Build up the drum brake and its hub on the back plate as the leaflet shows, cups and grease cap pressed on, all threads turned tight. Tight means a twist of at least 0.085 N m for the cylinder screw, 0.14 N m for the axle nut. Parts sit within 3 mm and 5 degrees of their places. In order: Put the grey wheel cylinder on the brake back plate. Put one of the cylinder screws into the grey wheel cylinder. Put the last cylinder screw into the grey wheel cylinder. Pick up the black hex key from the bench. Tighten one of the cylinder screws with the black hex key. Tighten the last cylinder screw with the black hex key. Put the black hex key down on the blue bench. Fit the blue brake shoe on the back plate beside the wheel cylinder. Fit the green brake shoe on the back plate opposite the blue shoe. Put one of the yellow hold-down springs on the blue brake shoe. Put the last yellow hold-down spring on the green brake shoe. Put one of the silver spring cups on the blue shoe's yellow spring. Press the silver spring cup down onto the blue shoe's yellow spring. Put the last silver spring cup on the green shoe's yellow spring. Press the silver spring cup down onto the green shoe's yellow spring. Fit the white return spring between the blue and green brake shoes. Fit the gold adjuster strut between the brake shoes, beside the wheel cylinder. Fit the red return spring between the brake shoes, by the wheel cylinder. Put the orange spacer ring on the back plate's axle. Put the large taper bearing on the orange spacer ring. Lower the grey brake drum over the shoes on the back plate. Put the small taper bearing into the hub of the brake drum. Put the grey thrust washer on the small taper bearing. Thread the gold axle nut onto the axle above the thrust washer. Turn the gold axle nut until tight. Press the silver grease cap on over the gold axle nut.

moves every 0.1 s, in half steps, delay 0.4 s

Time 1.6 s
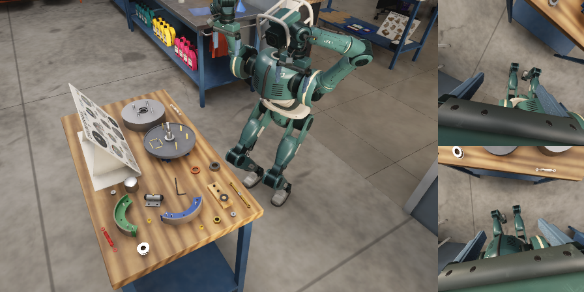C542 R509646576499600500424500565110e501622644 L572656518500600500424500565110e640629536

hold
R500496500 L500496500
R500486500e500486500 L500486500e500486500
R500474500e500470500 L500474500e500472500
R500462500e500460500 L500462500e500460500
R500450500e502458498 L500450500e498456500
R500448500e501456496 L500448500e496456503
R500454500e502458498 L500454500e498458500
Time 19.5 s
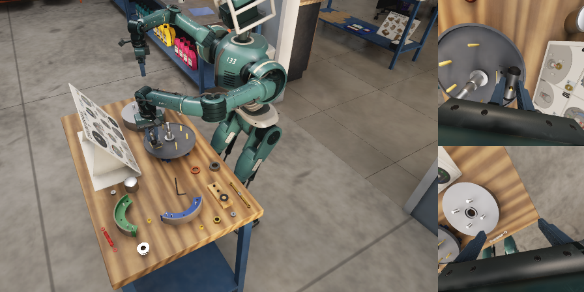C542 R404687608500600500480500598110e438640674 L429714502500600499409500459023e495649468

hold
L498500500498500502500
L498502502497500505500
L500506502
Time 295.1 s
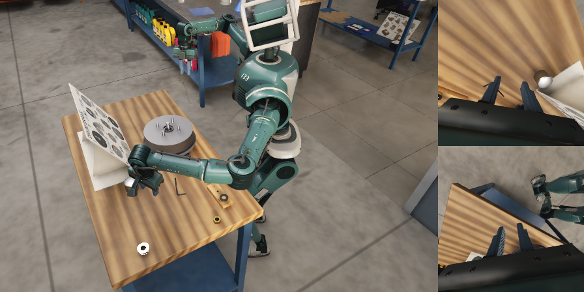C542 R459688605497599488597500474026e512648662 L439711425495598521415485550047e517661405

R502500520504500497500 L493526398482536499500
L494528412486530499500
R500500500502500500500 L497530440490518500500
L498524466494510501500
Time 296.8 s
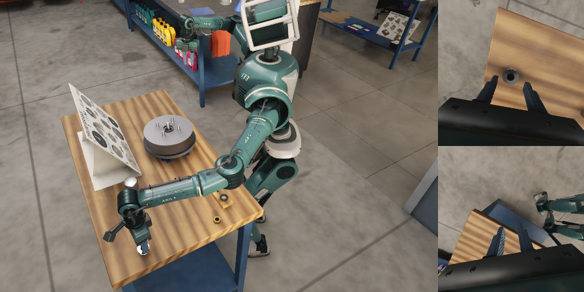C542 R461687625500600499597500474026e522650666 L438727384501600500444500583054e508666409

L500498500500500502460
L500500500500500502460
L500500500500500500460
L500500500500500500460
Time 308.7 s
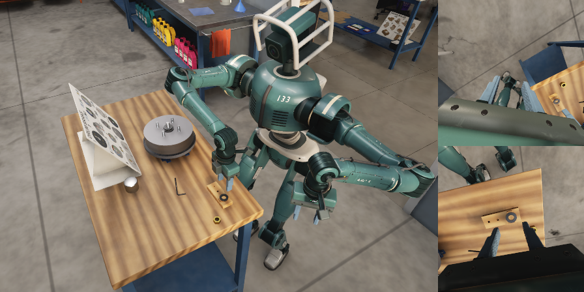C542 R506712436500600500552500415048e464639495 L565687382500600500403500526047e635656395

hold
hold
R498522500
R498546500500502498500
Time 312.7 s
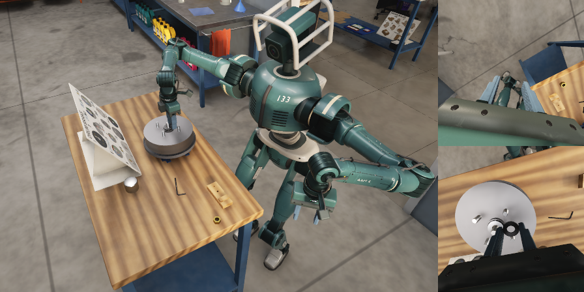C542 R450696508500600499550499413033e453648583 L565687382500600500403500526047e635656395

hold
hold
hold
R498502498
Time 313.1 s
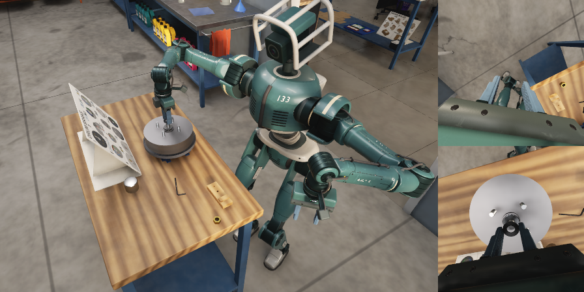C542 R445697514500600500550499413033e456651588 L565687382500600500403500526047e635656395

R498504498
R498508498
R500514500500500502500
R500518500
R500518500
R500520500
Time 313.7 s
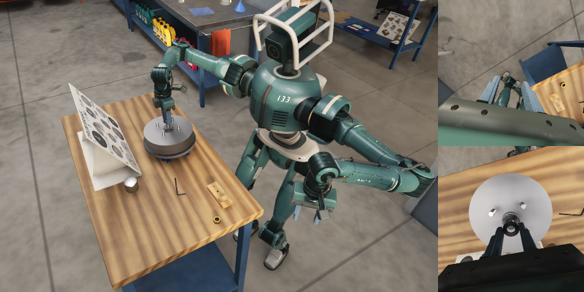C542 R445697514500600500550500413033e455651588 L565687382500600500403500526047e635656394

R500522500
R500518500
R500514500
hold
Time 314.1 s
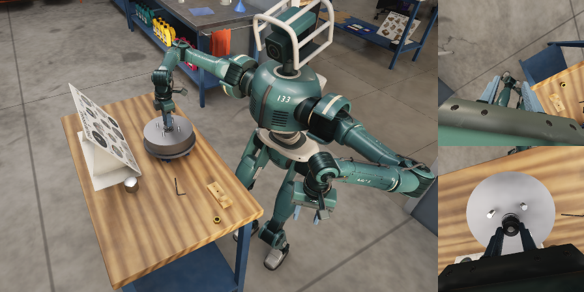C542 R445701514499600500550500413033e455652588 L565687382500600500403500526047e635656394

hold
R500502500500500500510
R500502500500500500507
hold
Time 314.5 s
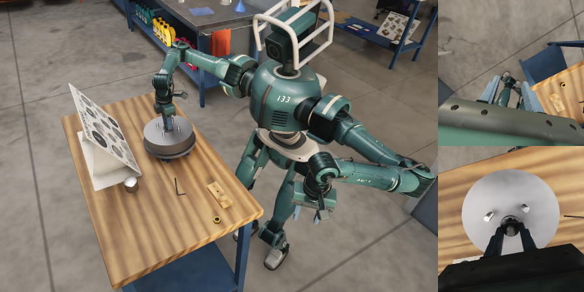C542 R445705514499600500550500413033e456653588 L565687382500600500403500526047e635656394

hold
R500496500
R500474498500488500500
R504450491500472500500
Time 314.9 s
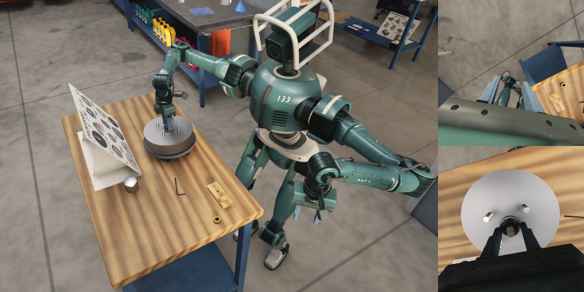C542 R445705514499600500550500413040e455653588 L565687382500600500403500526047e635656394

R518442466500452500500e486460468
R532448441500432500500e475450444
R541472423502422500500e470450426
R547500412502422498500e470454412
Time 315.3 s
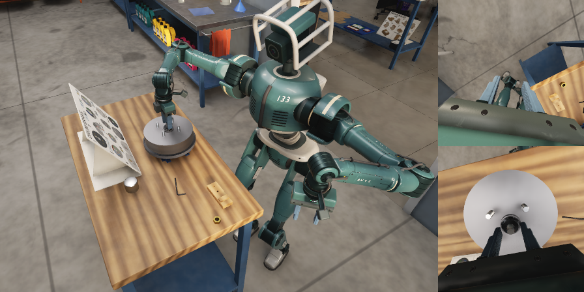C542 R445701514499600500555500417040e455653588 L564687382500600500403500526047e635656394

R550518407500428498500
R552526405498434498500
R552532405498438498500
R550532405498440500500
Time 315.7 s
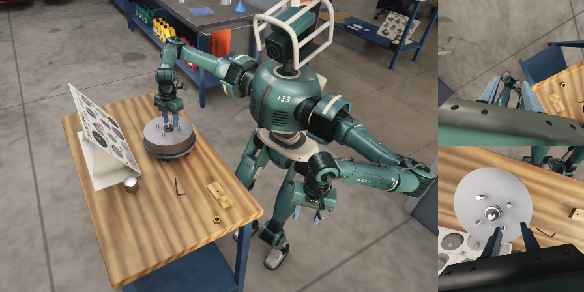C542 R452693501499600501589501454040e451643577 L565687382500600500403500526047e635656394

R550532407500440500500
R550532407500440500500e504498389
R550532405498442498500e511502392
R550532405498442498500
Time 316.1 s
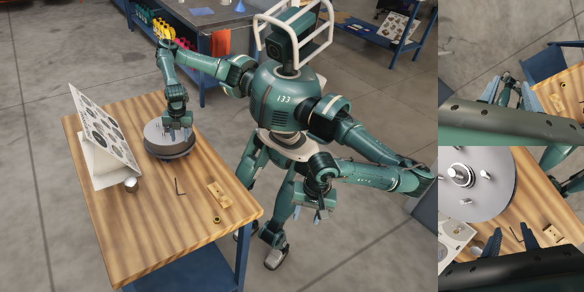C542 R463698480500600501600500501040e446637556 L565687382500600500403500526047e635656394

R548532408498440498500
R550532405498440500500
R548532406498442500500
R548532408498440500500
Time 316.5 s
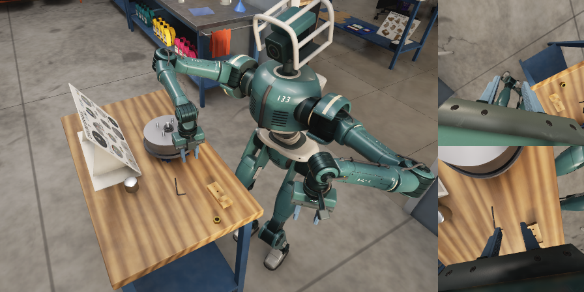C542 R474705460500600501590500545040e446637531 L565687382500600500403500526047e635656394

R550532405498436498500
R548534408498432500500
R545536412498432500500
R541536421498438500500
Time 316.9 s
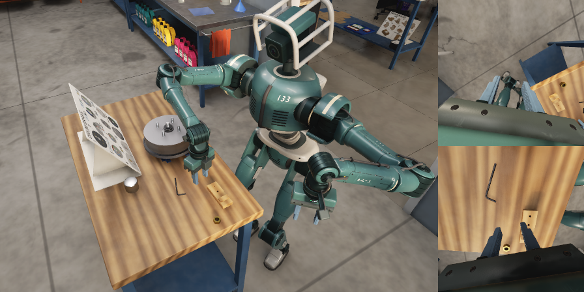C542 R485712440500600501561499579040e453642509 L565687382500600500403500526047e635655395

R530534440498456500500
R519532458498476500500
R508520478
R501508494498498500500
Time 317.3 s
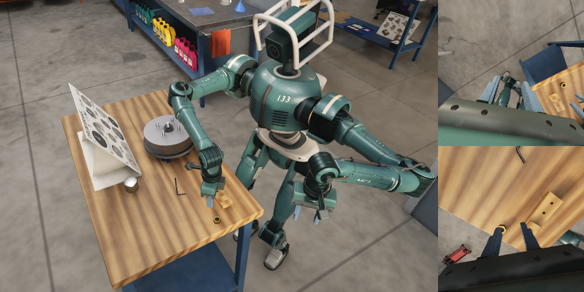C542 R496719421500600501516499599040e465650490 L565687382500600500403500526047e635655395

hold
hold
hold
hold
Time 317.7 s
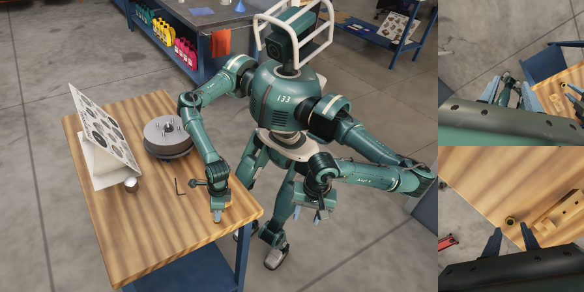C542 R500724414500600501499499600040e474656482 L565687382500600500403500526047e635655395

hold
hold
R498500500
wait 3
R500522498
R500544498500498498500
R500552498
R500542500
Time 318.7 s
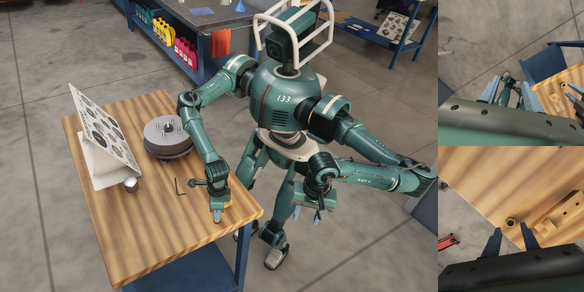C542 R499724414500600500499500600040e473656483 L565687382500600500403500526047e635655395

R500524500
R500508500
hold
R500500500500500500460
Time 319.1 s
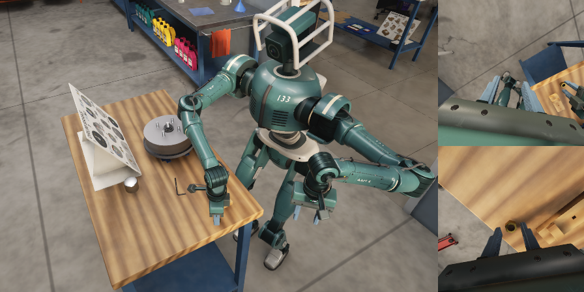C542 R499731413500600500498500600040e474660482 L564687382500600500403500526047e635655395

R500500500
hold
hold
hold
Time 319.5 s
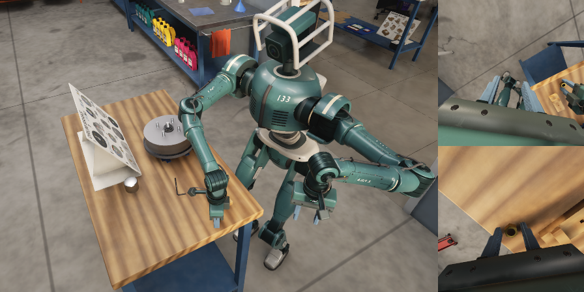C542 R499735413500600500498500600040e474662482 L565687382500600500403500526047e635655395

hold
hold
hold
R496480509500498500500
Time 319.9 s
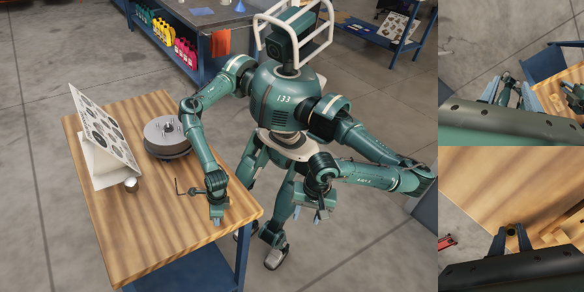C542 R499735413500600500498500600023e474662482 L565687382500600500403500526047e635655395

R488460523500494500500e473464519 Le498500500
R472452548500488500500
R462454572500482500500
R456458583502478500500
R453464588502476500500
R453468588502478500500
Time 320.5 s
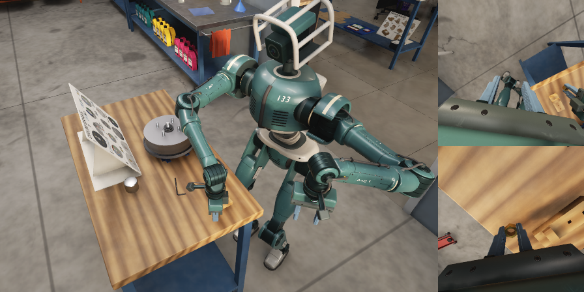C542 R497729417500600500495500600023e472659484 L565687382500600500403500526047e635656395

R453468588502480500500
R453468590502480500500
R453470590502480500500
R451470590502480500500
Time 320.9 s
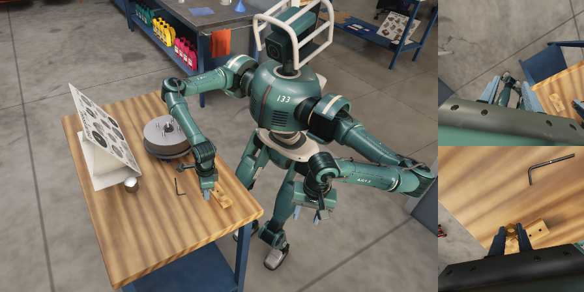C542 R488721435500600499479501598023e458651499 L565687382500600500403500526047e635656395

R451470588502480500500
R451468588502480500500e482486603
R453468588502480500500e490486601
R453468588502480500500
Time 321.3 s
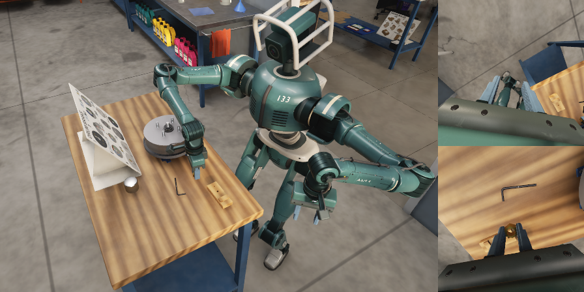C542 R478714454500600500465500594023e448647519 L565687382500600500403500526047e635656395

R453470588502480500500
R451470590500480500500
R451470588500480500500
R451470590502480500500
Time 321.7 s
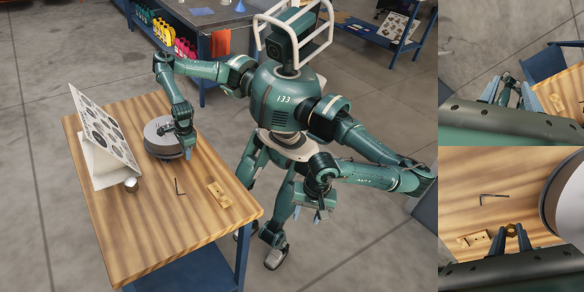C542 R468707473500600500451500587023e444644541 L565687382500600500403500526047e635656395

R451470588502478500500
R453474588502476500500
R456480581502476500500
R465494563502482500500
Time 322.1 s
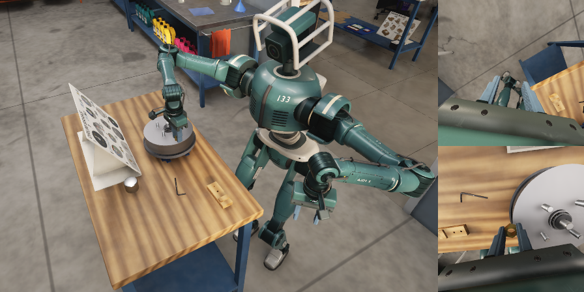C542 R457701492500600500439500579023e445646564 L565687382500600500403500526047e635656395

R475504543
R486506523500496500500
R494502509
hold
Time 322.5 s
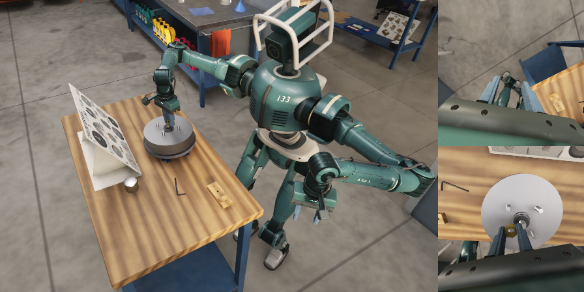C542 R448696510501600500426500568023e452651582 L565687382500600500403500526047e635656395

hold
hold
R500502498500500502500
R498504498501500504500
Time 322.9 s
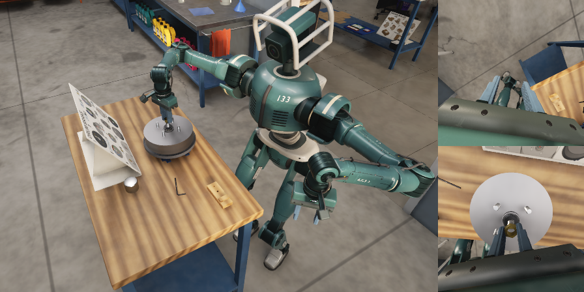C542 R445697514501600500424500565023e455654588 L565687382500600500403500526047e635656395

R498508498
R500512500
R500518500498500500500
R500520500
R500516500
R500512500
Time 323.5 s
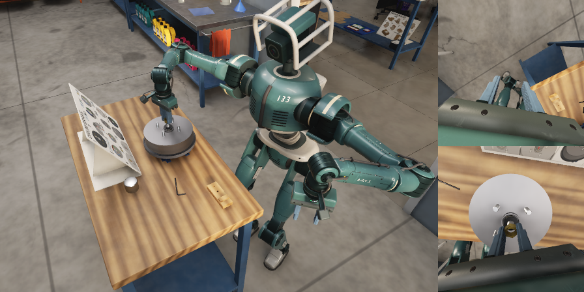C542 R445697514499600501424499565023e455654587 L565687382500600500403500526047e635656395

hold
hold
hold
hold
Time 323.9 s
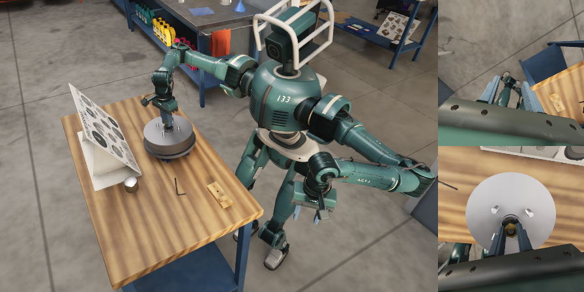C542 R445701514499600500424499565023e455655588 L565687382500600500403500526047e635656395

R498502500500550500500
R500502500500600500500
R500500500500618500500e502494500
R500500500500618500500
R500500500500618500500
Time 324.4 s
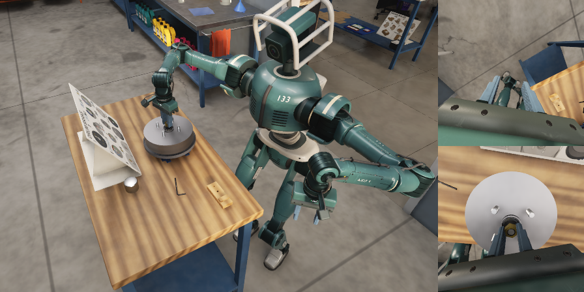C542 R445702514499600500427499569023e455655588 L565687382500600500403500526047e635656395

R500500500500618500500
R500500500500620500500
R502500500500620500500
R502500500500620500500
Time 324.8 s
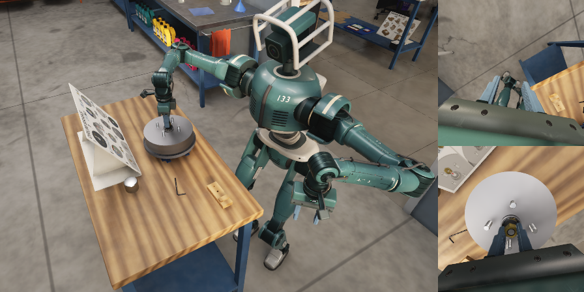C542 R445702514499600500505500600023e455654588 L565687382500600500403500526047e635656395

R502500500500618500500e502496500
R502500500500620500500
R502500500500618500500
R502500498500618500500
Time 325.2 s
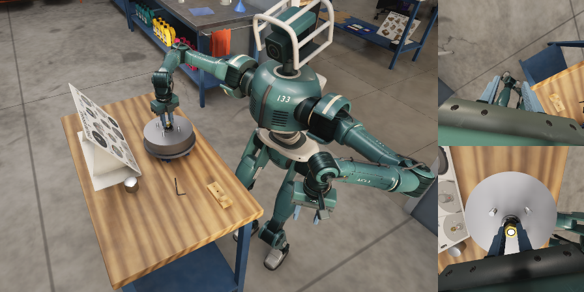C542 R445702514500600500581500559023e455655588 L564687382500600500403500526047e635656395

R502500498500620500500
R502500498500620500500
R502500498500620500500e502494500
R502500498500618500500
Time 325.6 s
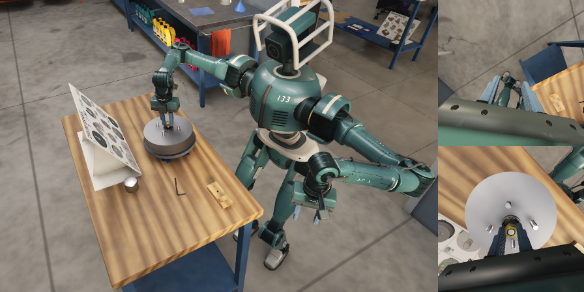C542 R445702515500600500597500475023e455655589 L564687382500600500403500526047e635655395

R502500498500618500500
R501500496500620500500
R499500496500620500500
R499500496498620500500
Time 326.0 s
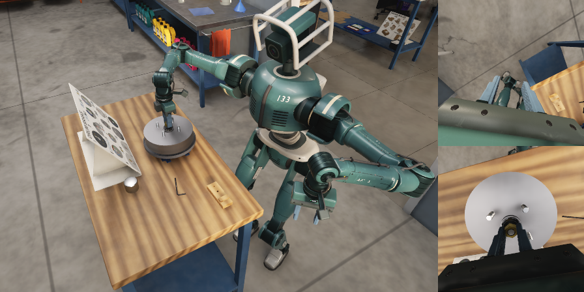C542 R445702514499600500542500409023e456654589 L565687382500600500403500526047e635656395

R500500498498620500500
R500500498500618500500e499496496
R500500498500612500500
R500500498498570500500
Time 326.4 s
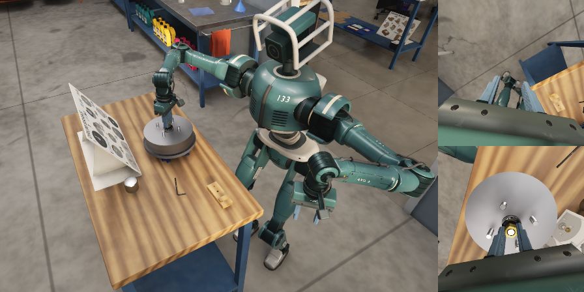C542 R445702514499600500456499410023e455654588 L565687382500600500403500526047e635656395

R500500498500526500500
hold
hold
R500500498500500500510
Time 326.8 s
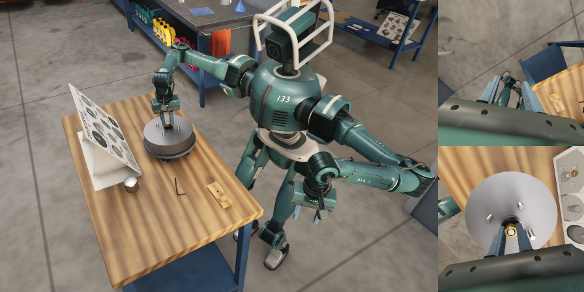C542 R445702514499600500404499471023e455654588 L564687382500600500403500526047e635656395

hold
hold
hold
R500502500500490500500
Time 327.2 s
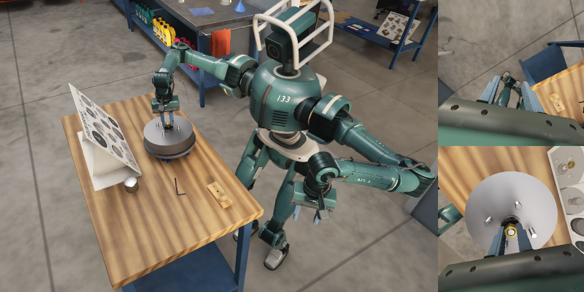C542 R445702514499600500403499476023e455654588 L564687382500600500403500526047e635656395

R500502500500450500500
R502500502500408500500
R502498502500386500500e502498502
R500500502500382500500
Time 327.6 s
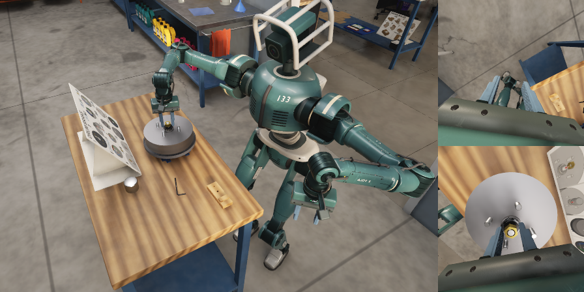C542 R445702514499600500403499475033e455654588 L565687382500600500403500526047e635656395

R500500500498382500500
R500500502500384500500
R500500502500382500500
R500500502500384500500
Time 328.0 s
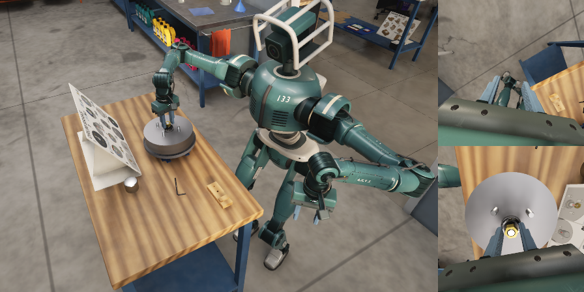C542 R446702514499600500440499420033e455654588 L565687382500600500403500526047e635656395

R500500502500384500500e504492501
R498500500500382500500
R498498500500382500500
R500502502500382500500
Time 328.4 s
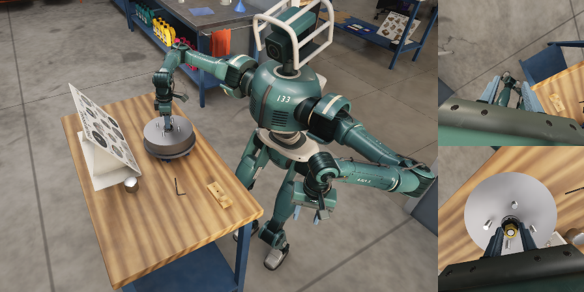C542 R446702514500600499522500402033e455655588 L565687382500600500403500526047e635656395

R500500500500382500500
R498500500500384500500
R498500500500382500500
R498500500500384500500
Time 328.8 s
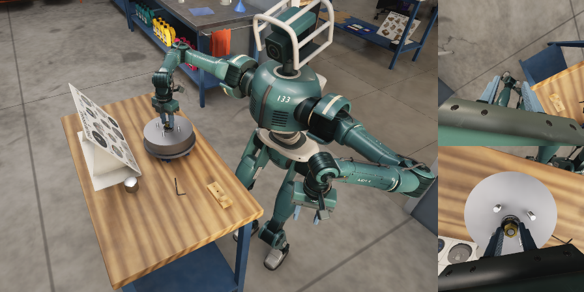C542 R445702514500600500589500454033e455654588 L565687382500600500403500526047e635656395

R498500500500382500500
R498500498500382500500
R500500498500382500500e499496496
R500500498500384500500
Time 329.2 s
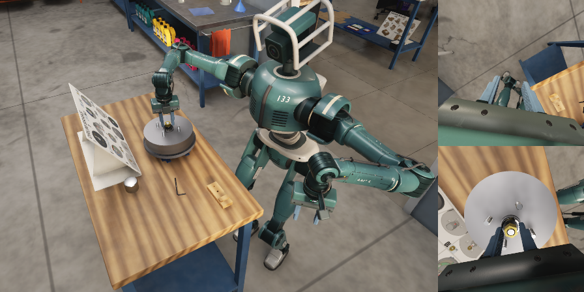C542 R445702514500600500592500538033e455655588 L565687382500600500403500526047e635656395

R500500498500382500500
R500500500500384500500
R500500500500382500500
R500500500502392500500e499496496
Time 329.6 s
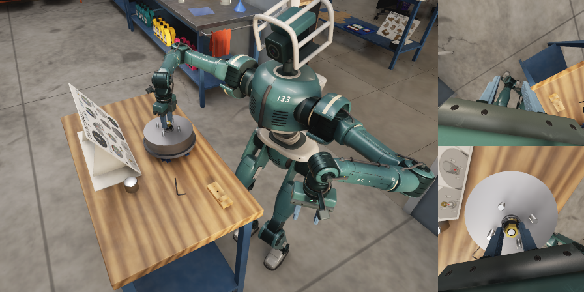C542 R445702514499600500530500596033e455655588 L564687382500600500403500526047e635655395

R500500498500432500500
hold
R500500500500496500500
hold
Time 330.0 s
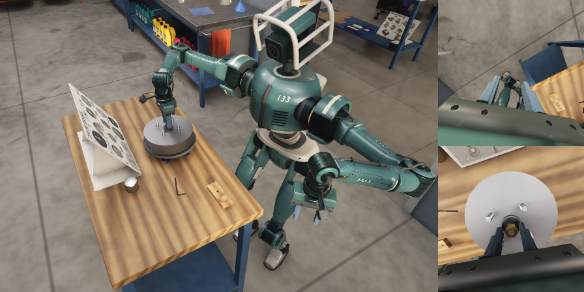C542 R445702514499600500446499584033e455655588 L565687382500600500403500526047e635655395

R500500500
hold
hold
R502502502
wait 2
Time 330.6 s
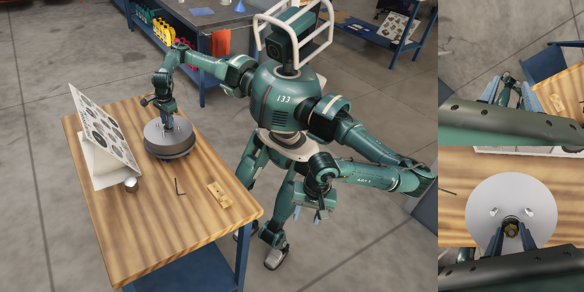C542 R445702514499600500430499572033e455654588 L565687382500600500403500526047e635655395

hold
R500500500500500500467
hold
hold
hold
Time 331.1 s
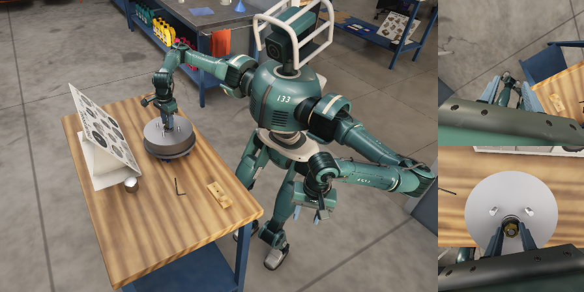C542 R445702514499600500430499572033e455654588 L565687382500600500403500526047e635655395

R500500500500526500500
R500500500500572500500
R500500500500606500500
R500500500500616500500
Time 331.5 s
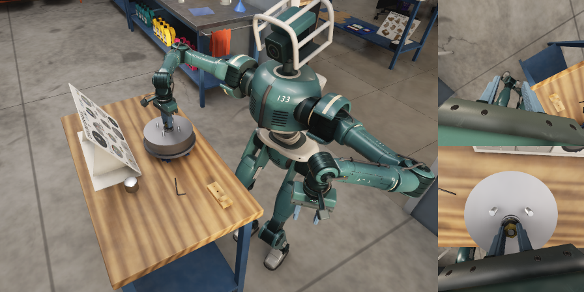C542 R445702514499600500430499572023e455654588 L564687382500600500403500526047e635655395

R500500500500616500500e502494502
R502500502500618500500
R502500502500618500500
R502500502500618500500
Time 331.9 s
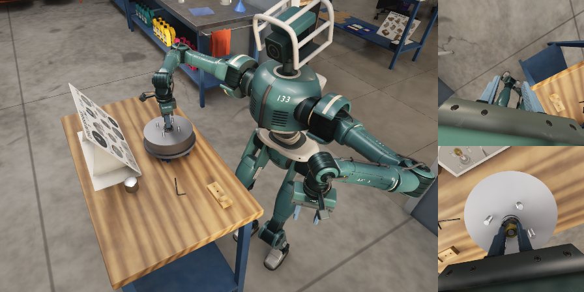C542 R445702514499600501480499598023e455655588 L564687382500600500403500526047e635655395

R502500500500616500500
R502500500500618500500
R504500499500616500500
R504500499500616500500
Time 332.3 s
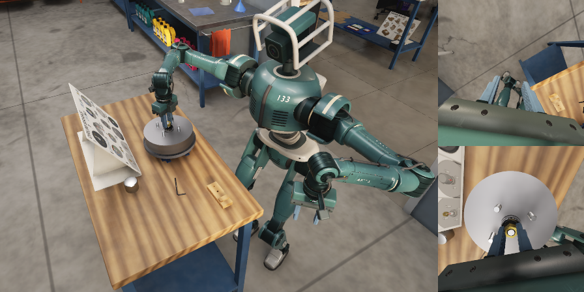C542 R445703514500600500562500578023e455654588 L564687382500600500403500526047e635655395

R504500499500616500500e505492503
R504500499500620500500
R504500499500618500500
R504500499500616500500
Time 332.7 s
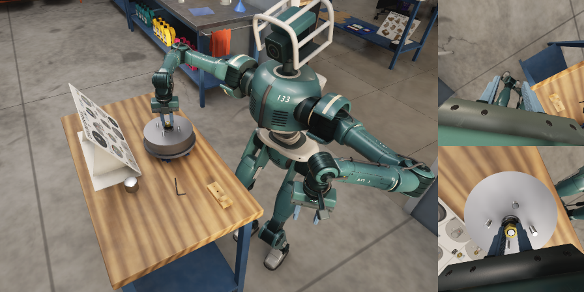C542 R445703514500600500600500504023e455655588 L564687382500600500403500526047e635655395

R504500497500616500500
R504500497500616500500
R504500497500616500500
R504500497500618500500
